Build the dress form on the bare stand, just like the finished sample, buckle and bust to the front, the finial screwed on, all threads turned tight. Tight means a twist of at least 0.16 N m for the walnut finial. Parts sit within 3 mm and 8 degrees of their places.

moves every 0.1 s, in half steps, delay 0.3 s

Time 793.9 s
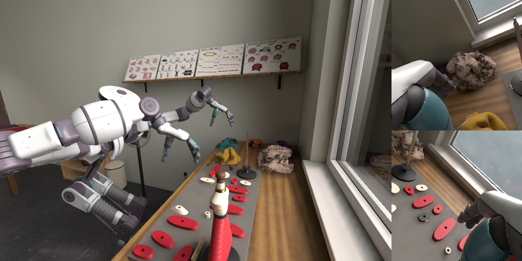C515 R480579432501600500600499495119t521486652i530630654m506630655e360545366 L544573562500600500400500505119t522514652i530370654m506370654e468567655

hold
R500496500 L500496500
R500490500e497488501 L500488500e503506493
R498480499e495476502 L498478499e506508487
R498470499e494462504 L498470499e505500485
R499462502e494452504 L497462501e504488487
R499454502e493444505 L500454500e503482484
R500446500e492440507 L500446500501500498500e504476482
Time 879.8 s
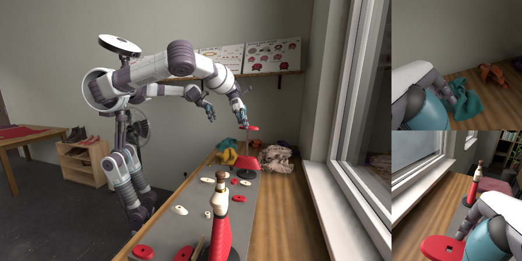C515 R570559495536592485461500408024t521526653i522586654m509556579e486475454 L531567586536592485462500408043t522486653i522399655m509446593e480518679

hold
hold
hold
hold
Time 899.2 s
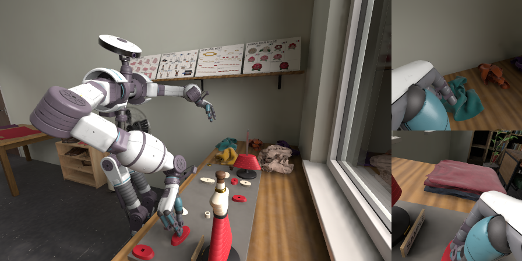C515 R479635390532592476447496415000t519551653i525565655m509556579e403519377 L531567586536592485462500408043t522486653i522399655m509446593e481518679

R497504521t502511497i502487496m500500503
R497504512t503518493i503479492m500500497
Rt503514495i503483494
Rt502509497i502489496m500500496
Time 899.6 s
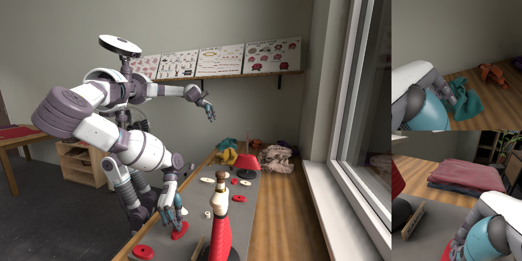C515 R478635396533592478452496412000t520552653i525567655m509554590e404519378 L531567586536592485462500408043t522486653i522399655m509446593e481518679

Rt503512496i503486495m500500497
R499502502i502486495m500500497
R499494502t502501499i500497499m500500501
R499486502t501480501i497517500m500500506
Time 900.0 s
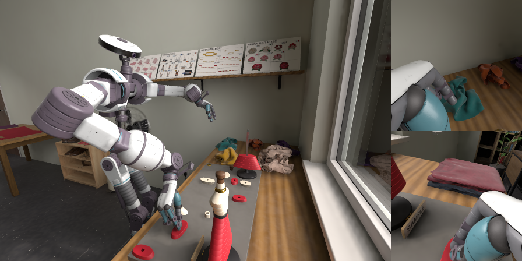C515 R478635397533592478452496412000t520552653i525566655m509554585e404519378 L531567586536592485462500408043t522486653i522399655m509446593e481518679

R502486501500506500500t502474501i496527500m500501508
R502492501500514500500t501470500i497529499m500500507
R504496502500524500500i498518499m500500503
R503498504500530500500m500500501
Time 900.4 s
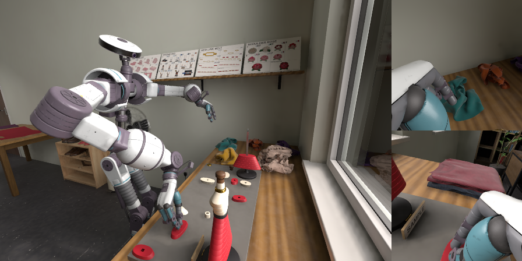C515 R478633397533592479452497412001t521542654i524574656m509554588e403519377 L531567586536592485462500408043t522486653i522399655m509446593e481518679

R503498504500536500500
R505498504500538500500
R505498504500540500500e540504513
R505500503500540500500
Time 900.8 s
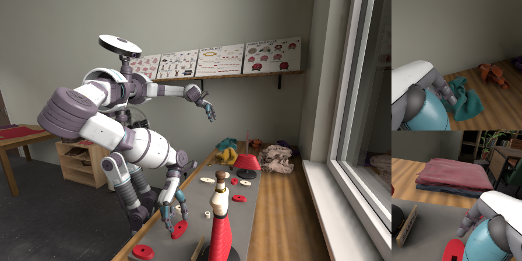C515 R478632397529592474438497422037t521519653i521597655m509554592e407519378 L531567586536592485462500408043t522486653i522399655m509446593e481518679

R505502503500540500500
R505502504502540501500
R505502503502540501500
R505502503500538500500
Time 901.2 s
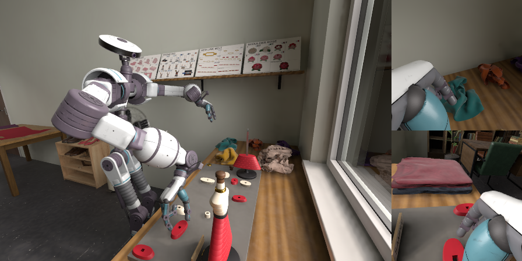C515 R478632398521592467418498442038t521518653i521598655m509554593e414521381 L531567586536592485462500408043t522486653i522399655m509446593e481518679

R504502502500538500500
R504502502500538500500
R504502500500540500500
R504502502500540500500
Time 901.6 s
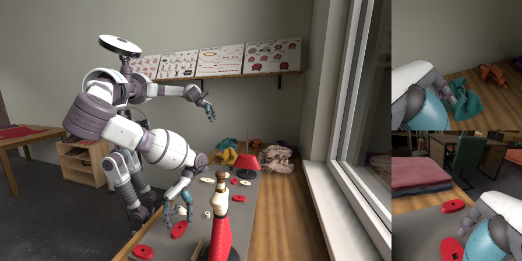C515 R479632398512592462406498467038t521518653i521598655m509554593e419523383 L531567586536592485462500408043t522486653i522399655m509446593e481518679

R506502501500540500500
R504502500500538500500e514502507
R504504500500538500500
R504502500501538498500
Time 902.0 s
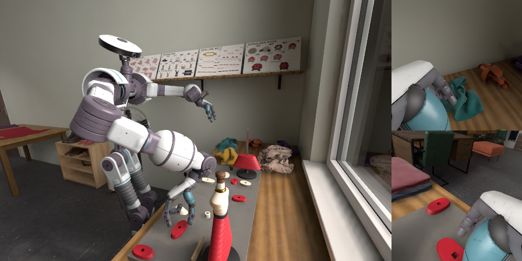C515 R479632398501592461400499495038t521518653i521598655m509554593e423525385 L531567586536592485462500408043t522486653i522399655m509446593e481518679

R504502502501538498500
R503502499500538500500
R503504499500534500500
R501504498500528500500
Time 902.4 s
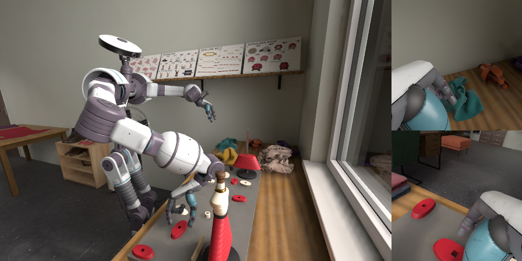C515 R480633399491592462402499522038t521518653i521598655m509554593e425527386 L531567586536592485462500408043t522486653i522399655m509446593e481518679

R500502500501520498500
R500500500501514498500
R498500499
hold
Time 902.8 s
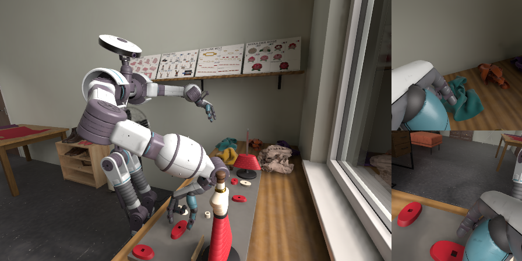C515 R480634399482592464410499543038t521518653i521598655m509554593e425528386 L531567586536592485462500408043t522486653i522399655m509446593e481518679

hold
hold
R500512500t500504500i500496500
R501524498t500506500i500495500
R500528500i501495500
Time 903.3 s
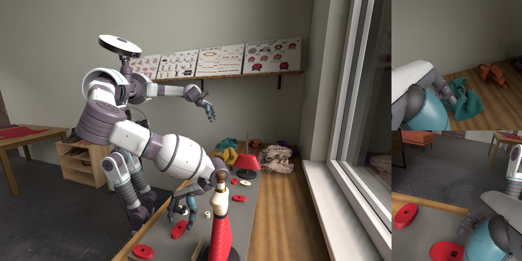C515 R479634399481592466412500547038t521518653i521598655m509554593e425528386 L531567586536592485462500408043t522486653i522399655m509446593e481518679

R501520498t500504500i501495500
R500510500t500503500i501495500
Rt499503500i500495500
Ri500495500
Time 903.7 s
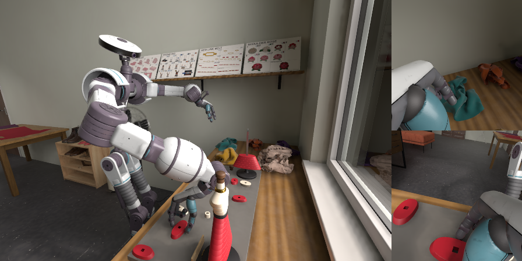C515 R480637398481592466412500547030t522523653i522593655m509554593e426530387 L531567586536592485462500408043t522486653i522399655m509446593e481518679

R498506499t498504500i500495500
Rt499505500i501494500
Ri501494500
R498504499t499504499
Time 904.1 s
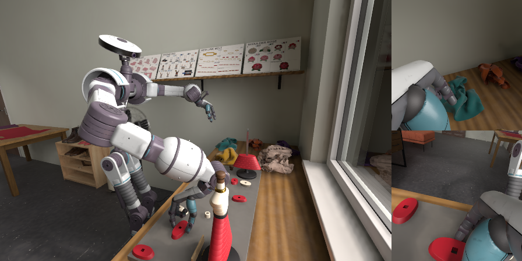C515 R480638399482592465412501547027t523524653i522588655m509554593e426530387 L531567586536592485462500408043t522486653i522399655m509446593e480518679

Rt499510498i501490497m500500497
Rt500518497i502484496m500499496
Rt500520496i502484495m500500496
Rt500520496i502484496m500500496
Rm500500496
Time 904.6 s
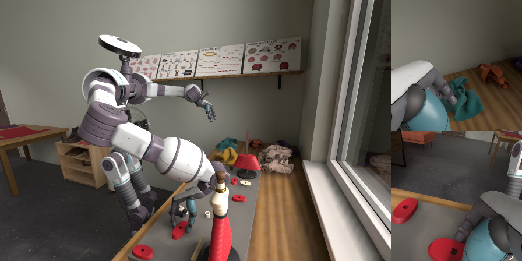C515 R480638399482592465412500547025t523524653i523584655m509554592e426530387 L531567586536592485462500408043t522486653i522399655m509446593e481518679

R498502499m500500496
R498494499m500500496
R500482500
R505470503500496500500t501517497i502486496m500500496
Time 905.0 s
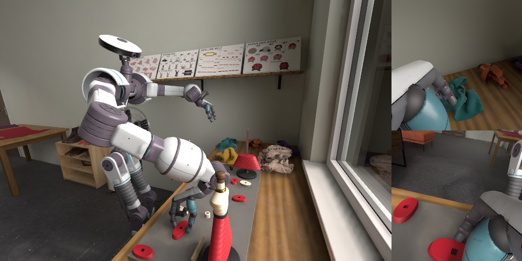C515 R480638398482592465412501547024t523525653i523583654m509554586e426530387 L531567586536592485462500408043t522486653i522399655m509446593e481518679

R513466506500494500500t501511498i501491498
R532470517499490502500t502509499i501493499m500501497
R553476528499484502500e547494522
R575482542500478500500t501510499i501491498m500501499e568498535
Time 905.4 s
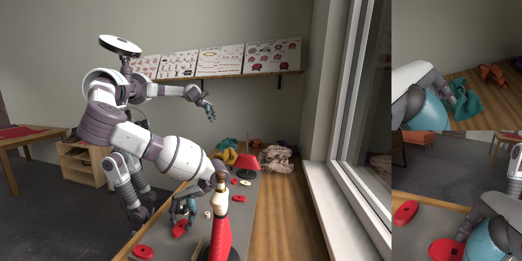C515 R480634398482592465411500546023t521525653i523584655m509554582e425529386 L531567586536592485462500408043t522486653i522399655m509446593e481518679

R589486551500474500500t500508499e579500544
R591488559500470500500t500509499
R591484561500466500500t501510498
R590478563500464500500t501509499e585478558
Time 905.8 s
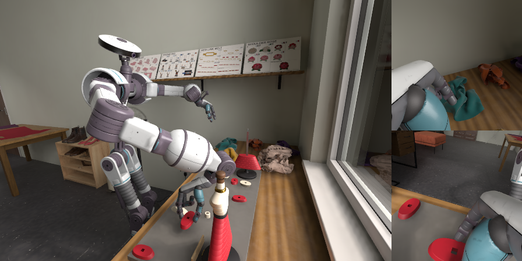C515 R490629403486592464407500537024t522526653i522585655m509555579e433528390 L531567586536592485462500408043t522486653i522399655m509446593e480518679

R586476565500462500500i501492499e585466563
R584468566498462499500e581452563
R576466567498462499500t501511498i501490498e570458558
R570462567500460500500t501509499i501491498e557466552
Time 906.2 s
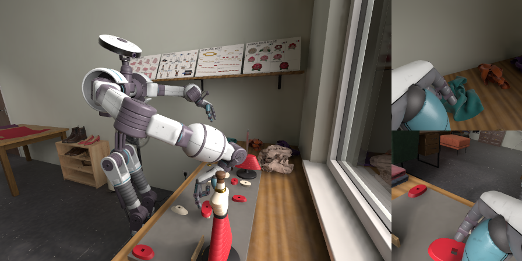C515 R509626416494592462401499515024t522525653i522585655m509556579e450527401 L531567586536592485462500408043t522486653i522399655m509446593e481518679

R567458565500460500500e546472547
R565452564501462498500e541470544
R558452563501462498500
R556448564500462500500e538452545
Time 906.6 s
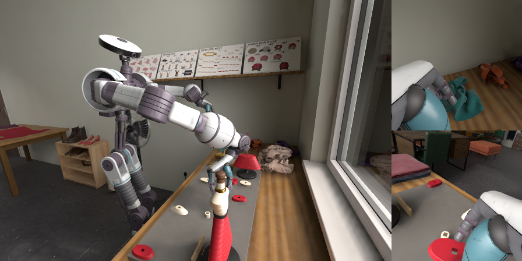C515 R525619429504592461401499487024t522526653i522585655m509556579e464519413 L531567586536592485462500408043t522486653i522399655m509446593e481518679

R553442565498460499500t501510498i501491498e538436549
R550440566498460499500t501509498i501492498e534438545
R546438566500462500500e525450536
R546436566500462500500t501511498i501490498e520456532
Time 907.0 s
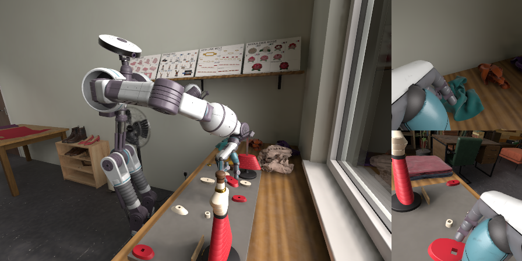C515 R538609442515592464408500461024t522525654i522585655m509556579e472512422 L531567586536592485462500408043t522486653i522399655m509446593e481518679

R545426568501462498500t501509499i501491498e516450532
R542426569500462500500
R539426572500464500500
R537426571500466500500
